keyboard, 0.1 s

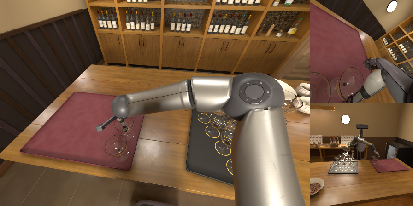R -151 436 312, 0 100 0, -49 0 87, 81, tips 13 -19 99, 18 97 99, 3 97 101, -11 98 98. Base. Camera 1500, 0 72 69, 100 0 0

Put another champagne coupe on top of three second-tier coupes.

> f2
